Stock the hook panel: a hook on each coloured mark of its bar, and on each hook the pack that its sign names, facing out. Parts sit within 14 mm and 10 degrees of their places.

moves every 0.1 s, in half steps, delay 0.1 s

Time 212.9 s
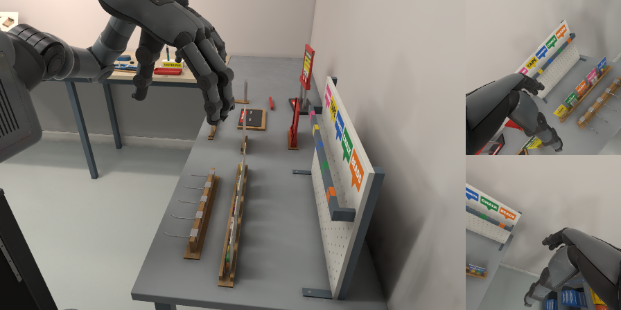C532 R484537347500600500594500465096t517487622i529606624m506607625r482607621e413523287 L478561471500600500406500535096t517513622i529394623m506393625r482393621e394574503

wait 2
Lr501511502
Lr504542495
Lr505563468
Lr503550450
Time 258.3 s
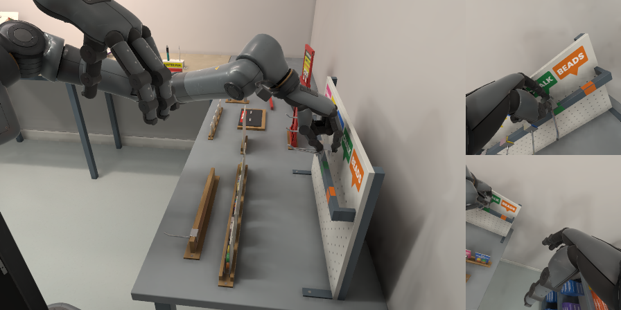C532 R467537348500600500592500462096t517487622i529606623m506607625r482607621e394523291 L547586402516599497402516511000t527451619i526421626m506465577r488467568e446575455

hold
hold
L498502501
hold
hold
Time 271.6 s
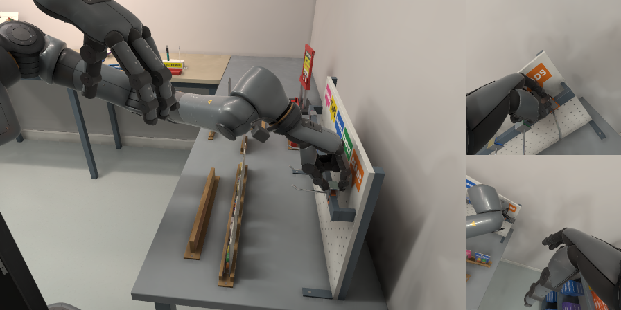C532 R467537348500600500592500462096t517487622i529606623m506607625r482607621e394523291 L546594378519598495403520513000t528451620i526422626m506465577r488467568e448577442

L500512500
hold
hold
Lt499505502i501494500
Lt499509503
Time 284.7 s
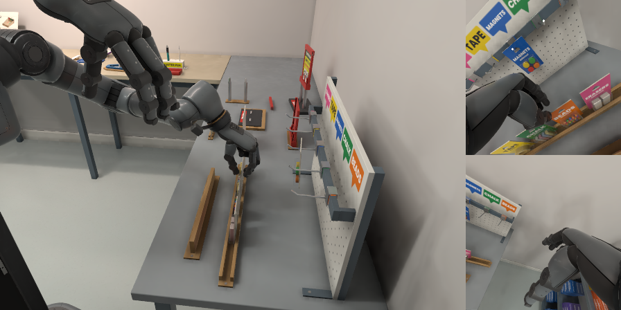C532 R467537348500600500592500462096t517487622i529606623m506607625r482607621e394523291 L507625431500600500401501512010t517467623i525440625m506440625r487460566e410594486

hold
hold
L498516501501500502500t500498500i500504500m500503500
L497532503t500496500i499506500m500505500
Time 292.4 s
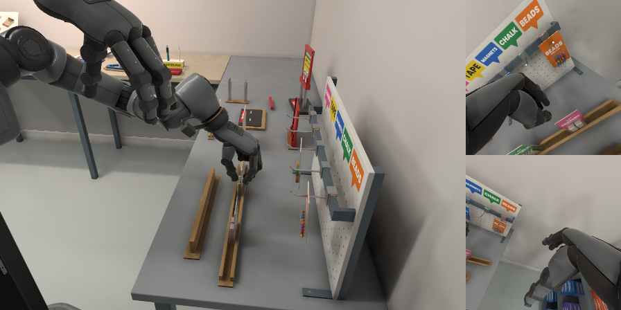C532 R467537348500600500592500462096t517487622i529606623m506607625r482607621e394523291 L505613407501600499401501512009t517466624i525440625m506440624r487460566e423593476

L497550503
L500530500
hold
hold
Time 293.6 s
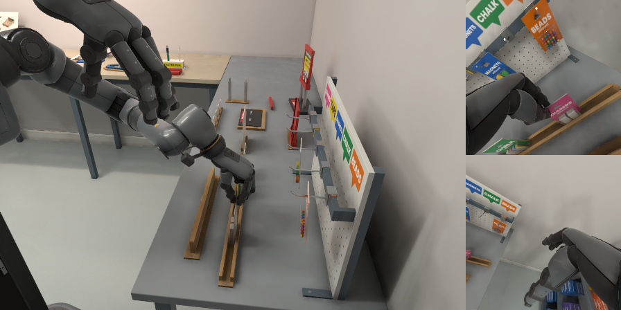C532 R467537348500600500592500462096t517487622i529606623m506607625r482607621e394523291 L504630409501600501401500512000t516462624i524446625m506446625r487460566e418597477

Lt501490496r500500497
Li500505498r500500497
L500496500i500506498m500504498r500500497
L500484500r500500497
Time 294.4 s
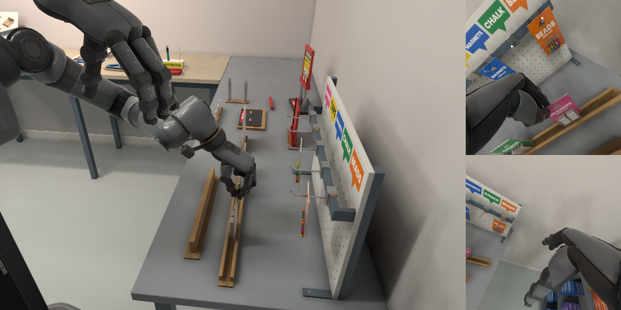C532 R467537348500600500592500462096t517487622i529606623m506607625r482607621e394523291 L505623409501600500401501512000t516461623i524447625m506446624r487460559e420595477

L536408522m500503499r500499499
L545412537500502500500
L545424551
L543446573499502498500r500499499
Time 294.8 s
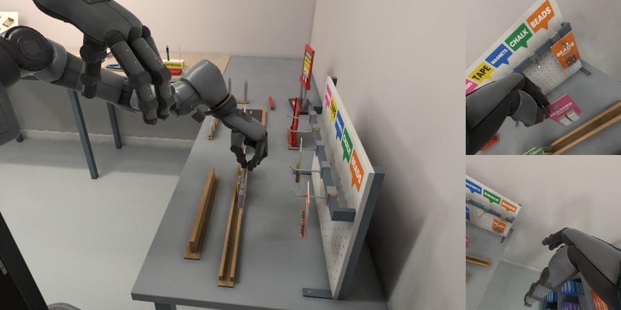C532 R467537348500600500592500462096t517487622i529606623m506607625r482607621e394523291 L512604414501600500401500512000t516461623i524447625m506446624r487458557e427588477

L538466591499504496500
L535484600499506496500
L535492600499504496500
L535494600499504496500
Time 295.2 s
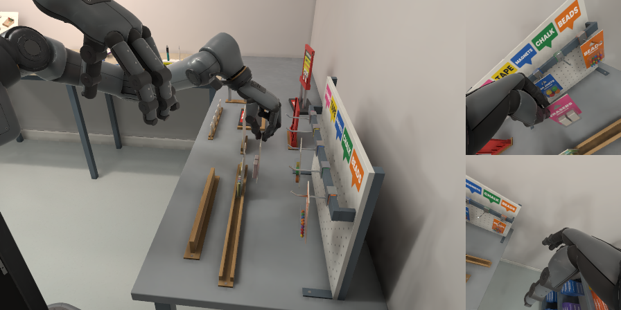C532 R467537348500600500592500462096t517487622i529606623m506607625r482607621e394523291 L521595433502600500401502515000t516461623i524447625m506446624r486457557e426582483

L533496601499506496500
L533496601499504496500
L533494601499504496500
L530494593499504496500e498476515
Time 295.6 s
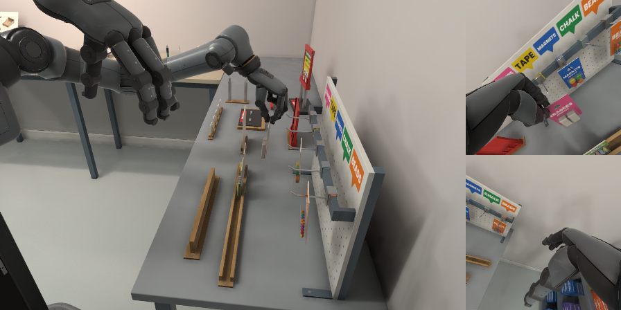C532 R467537348500600500592500462096t517487622i529606623m506607625r482607621e394523291 L528594455505600498402505519000t516461623i524447625m506446624r486457557e423579488

L527496582501504496500
L521496561
L514496540499502498500
L508498519
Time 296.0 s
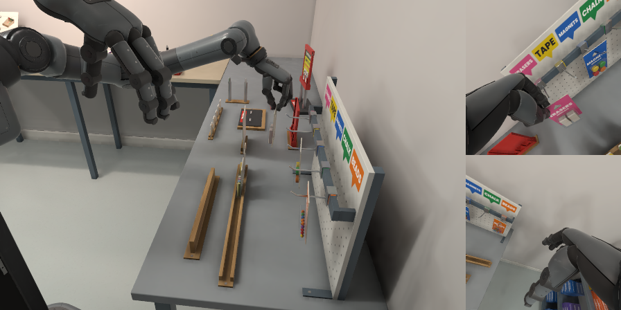C532 R467537348500600500592500462096t517487622i529606623m506607625r482607621e394523291 L534593473507600498403507522000t516461623i524447625m506446624r486457557e423575490

L501498504
hold
hold
hold
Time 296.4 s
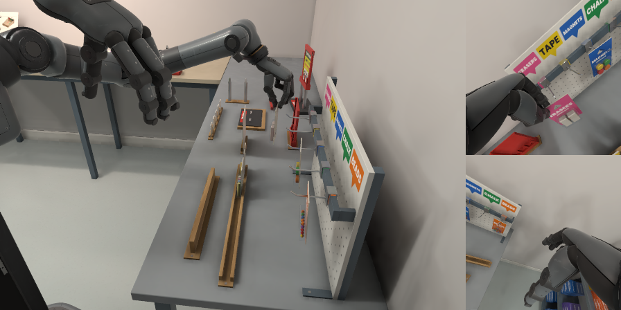C532 R467537348500600500592500462096t517487622i529606623m506607625r482607621e394523291 L535593475507600497403508522000t516461623i524447625m506446624r486457557e424574490

hold
L507502496499498496500
L514502492496498495500
L520502490496498493500
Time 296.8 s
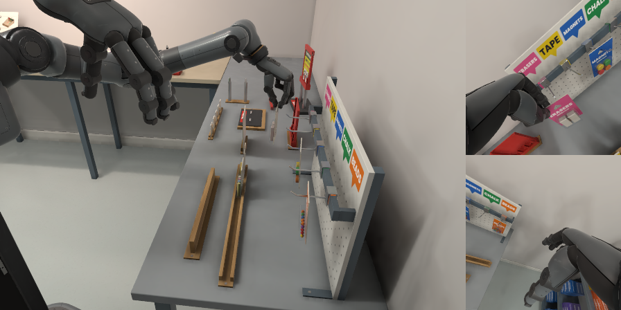C532 R467537348500600500592500462096t517487622i529606623m506607625r482607621e394523291 L536593475508600497403509522000t516461623i524447625m506446624r486457557e424575490

L524502491496498493500
L523504493496498495500
L522506496
L520512496
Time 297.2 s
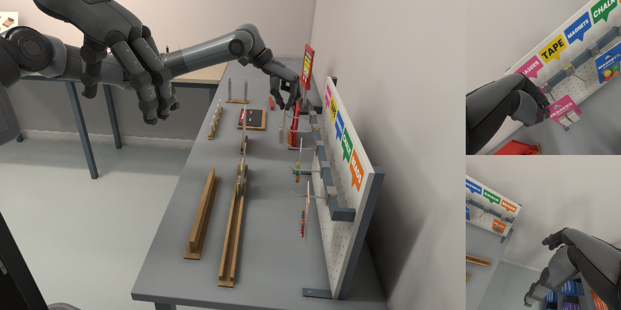C532 R467537348500600500592500462096t517487622i529606623m506607625r482607621e394523291 L541594473513599494403514520000t516461623i524447625m506446624r486457557e426576487

L518512497
L520510498
L524508497
L524504497
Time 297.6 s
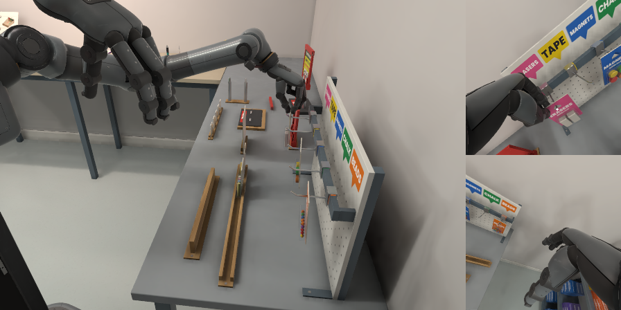C532 R467537348500600500592500462096t517487622i529606623m506607625r482607621e394523291 L545597473513599494403514520000t516461623i524447625m506446624r486457557e430575484

L520504498
L512502498
hold
hold
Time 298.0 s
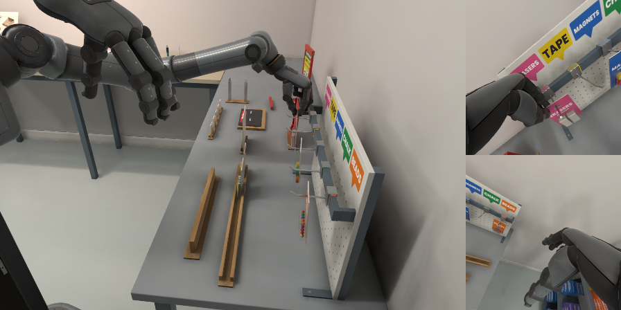C532 R467537348500600500592500462096t517487622i529606623m506607625r482607621e394523291 L550598472513599494403514520000t516461623i524447625m506446624r486457557e433574481

hold
hold
Lt501493498i500504499
Lt500498500i500501500m500501500
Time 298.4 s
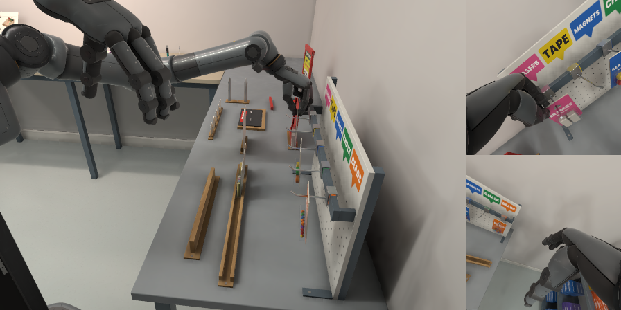C532 R467537348500600500592500462096t517487622i529606623m506607625r482607621e394523291 L550598472513599494403514520000t516461623i524447625m506446624r486457557e433574481

Lt500501500i500499500m500499500
Lt500501500m500498500
Lt500501500i500498500m500498500
Lt500502500i500497500m500497500
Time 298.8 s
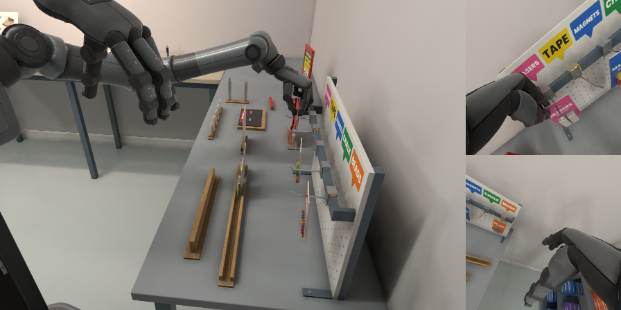C532 R467537348500600500592500462096t517487622i529606623m506607625r482607621e394523291 L550598472513599494403514520001t516463623i524445625m506445624r486457557e433574481

Lt500503500i500497500m500497500
Li500496500m500497500r500501503
Lr500502506
Lr500502507
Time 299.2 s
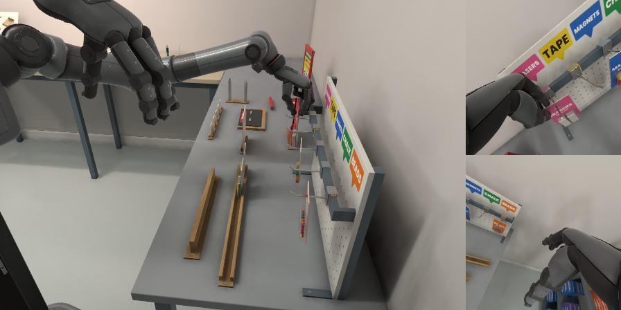C532 R467537348500600500592500462096t517487622i529606623m506607625r482607621e394523291 L550598472513599494403514520007t516465623i524442625m506441624r486458557e433574481

L498498501t501501500r500501506
L498488501r500500504
L498474501
L494462500501500502500
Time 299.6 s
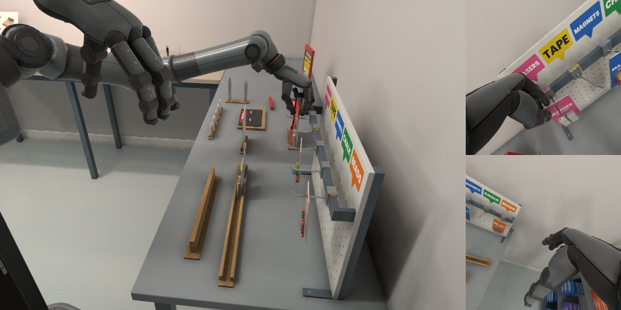C532 R467537348500600500592500462096t517487622i529606623m506607625r482607621e394523291 L550597472513599494403514520009t517466623i525440625m506441624r487460565e433573481

L485460500501498504500r500500501
L470474503502496506500
L452490506505494509500
L434502510506492513500
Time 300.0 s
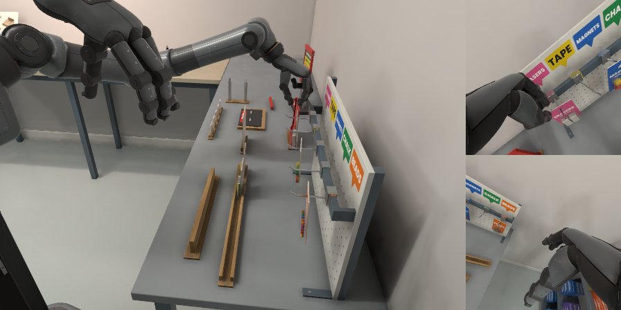C532 R467537348500600500592500462096t517487622i529606623m506607625r482607621e394523291 L546589472511599495402511518010t517466623i525440625m506441624r487459567e432571483

L420512512505490515500
L417530511503492511500
L423550509502496508500
L430566511
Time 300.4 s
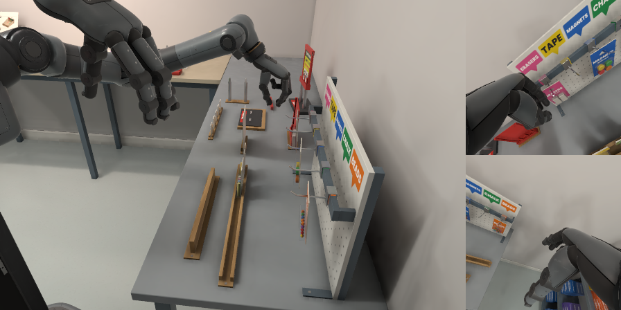C532 R467537348500600500592500462096t517487622i529606623m506607625r482607621e394523291 L530592475502600499401502512010t517466623i525440625m506441624r487459567e421575492

L438574510501500504500
L449578509
L458580507
L472576504
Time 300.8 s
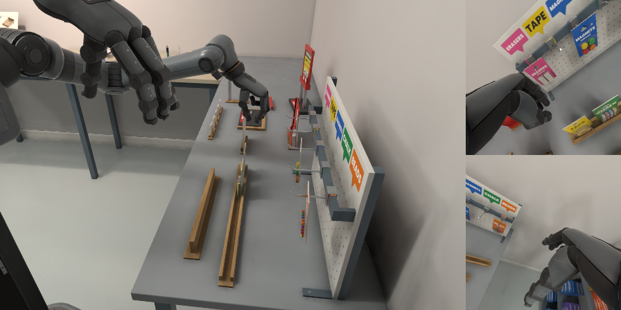C532 R467537348500600500592500462096t517487622i529606623m506607625r482607621e394523291 L516608477500600500401500512010t517466623i525440625m506441624r487459567e407583496

L486570502
L496554501
L500536500
L500516500
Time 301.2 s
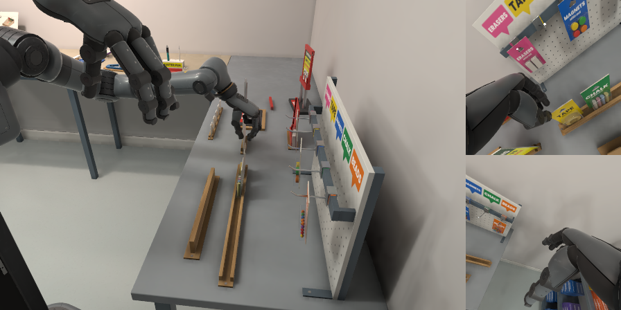C532 R467537348500600500592500462096t517487622i529606623m506607625r482607621e394523291 L512623477500600500401500512010t517466623i525440625m506441624r487459567e400589495

hold
L498500499
hold
hold
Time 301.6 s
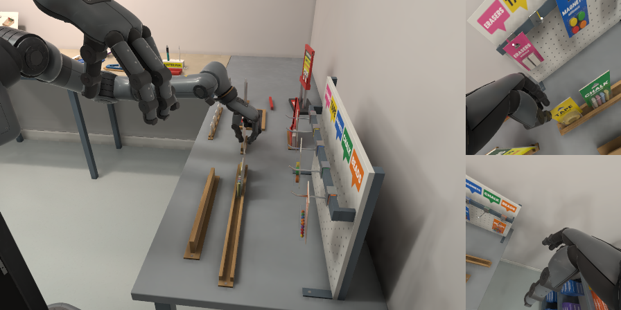C532 R467537348500600500592500462096t517487622i529606623m506607625r482607621e394523291 L512625477500600500401500512010t517466623i525440625m506441624r487459567e400590495

hold
L502520499t500495500i499506500m500504500
L502536499499500498500
L500526500t500495500i499507499m500505500
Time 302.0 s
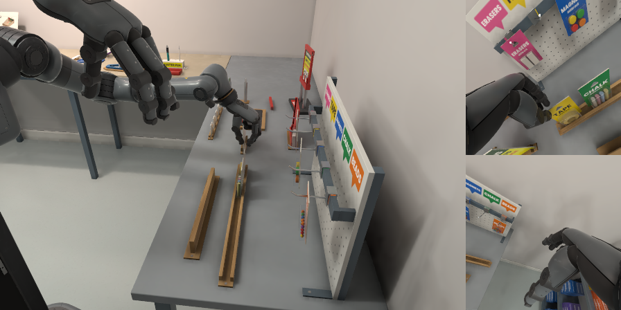C532 R467537348500600500592500462096t517487622i529606623m506607625r482607621e394523291 L512628477500600500401500512005t517464624i524443625m506442624r487459567e400590495

Lt500496500m500505500
L500500500t500499500i500501500m500501500
Lt500495498i500503499m500500499r500500499
Lt501491497i500505498m500502498r500500497
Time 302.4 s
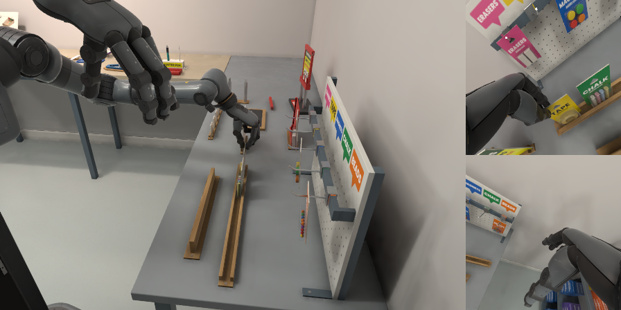C532 R467537348500600500592500462096t517487622i529606623m506607625r482607621e394523291 L512630477501600500401501512000t517462624i524446625m506446625r487459567e400591494

Lt501490496i500506498m500504498
Lr500500497
L500498500i499506498r500500497
L500486500r500500497
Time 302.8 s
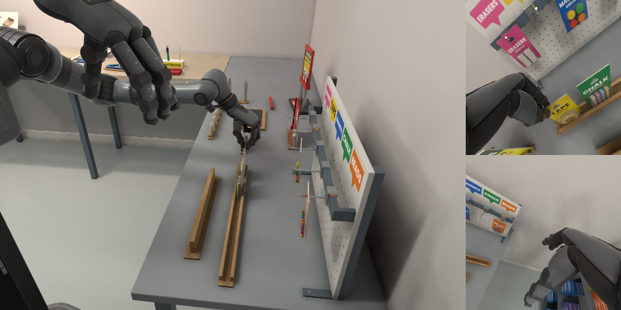C532 R467537348500600500592500462096t517487622i529606623m506607625r482607621e394523291 L512630477500600500401500512000t517461623i524447625m506446624r487459563e400591494

L500470500t501490497r500500497
L501448498
L508430498r500499497
L519418492
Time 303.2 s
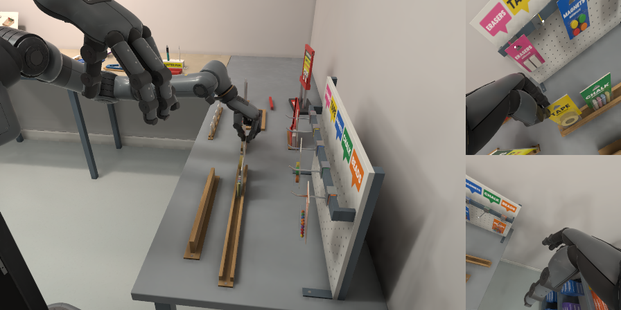C532 R467537348500600500592500462096t517487622i529606623m506607625r482607621e394523291 L513622477501600500401501512000t517461623i524447625m506446624r487459560e400589495

L531410486e545460505
L539412476r500499498
L541418464499504498500
L545434449498508494500
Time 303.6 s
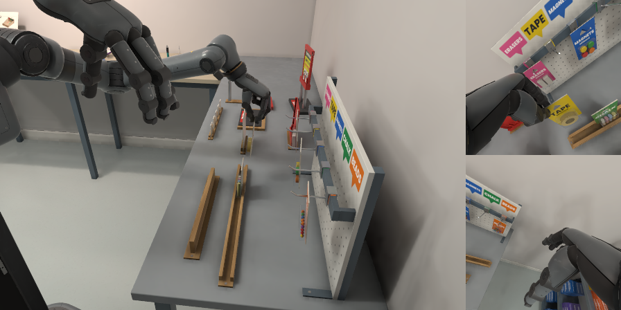C532 R467537348500600500592500462096t517487622i529606623m506607625r482607621e394523291 L520603473501600500401501512000t517461623i524447625m506446624r487458557e410582496

L544454432496510495500
L540472427496508493500
L535484431498508492500
L525490446498508494500
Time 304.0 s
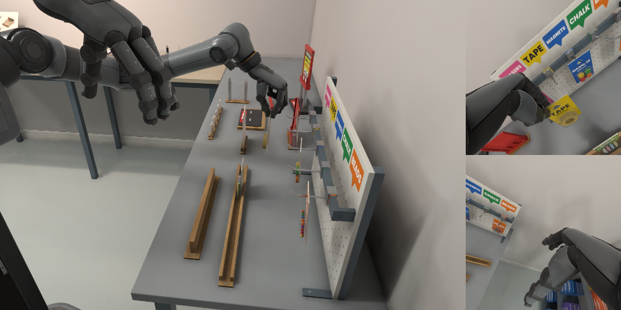C532 R467537348500600500592500462096t517487622i529606623m506607625r482607621e394523291 L530594459505600498402505519000t517461623i524447625m506446624r486458556e421578490

L517494466498506494500
L506498486
hold
hold
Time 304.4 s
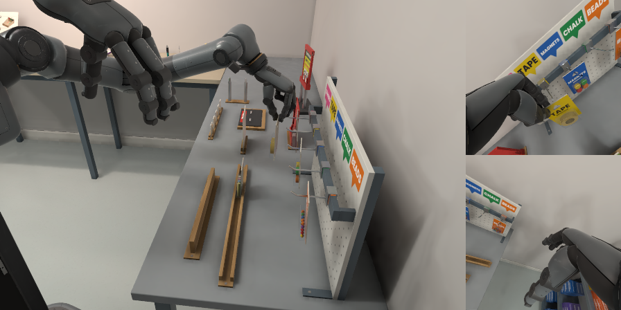C532 R467537348500600500592500462096t517487622i529606623m506607625r482607621e394523291 L533593452508600497403508522000t517461623i524447625m506446624r486458556e425578487

L500500500
L502500499
L510502497497498497500
L520506496494498495500
